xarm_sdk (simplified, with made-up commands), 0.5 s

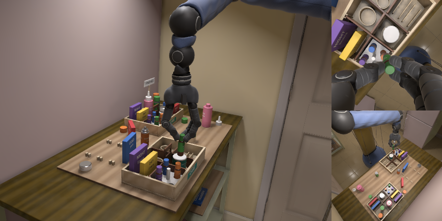R 612 -62 200, -5 -2 -100, -83 -55 5, 5, tips 0 -13 176, 15 14 177, -15 16 178. Base. Camera 330 689 568, 39 -86 -34, -90 -43 5
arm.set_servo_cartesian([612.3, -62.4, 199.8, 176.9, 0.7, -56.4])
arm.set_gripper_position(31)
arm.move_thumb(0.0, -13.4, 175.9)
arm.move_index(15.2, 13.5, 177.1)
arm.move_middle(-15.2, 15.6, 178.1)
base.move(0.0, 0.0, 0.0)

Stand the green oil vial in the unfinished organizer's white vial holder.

arm.set_servo_cartesian([614.5, 5.7, 140.4, 176.7, 1.2, -52.2])
arm.set_gripper_position(0)
arm.move_thumb(0.0, -4.9, 172.2)
arm.move_index(15.2, 8.7, 175.3)
arm.move_middle(-15.2, 6.7, 174.2)
